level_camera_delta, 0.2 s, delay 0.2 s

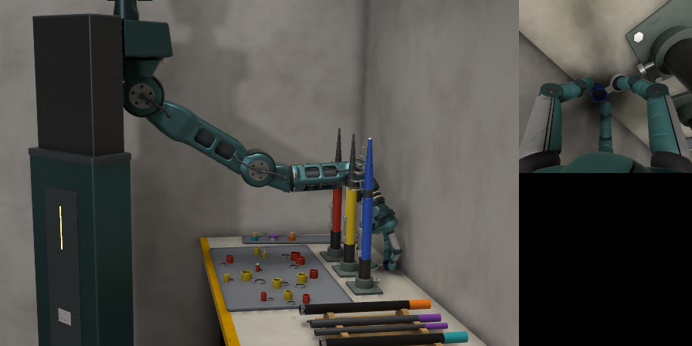R 333 525 1675, 16 98 6, -53 3 85, 41, tips 0 -29 153, 25 14 152, -25 14 153. Base. Camera 548, 0 17 99, 100 -1 0

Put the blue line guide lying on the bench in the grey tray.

R500502500500500500497t500503500i498499500m503499500 B500500500
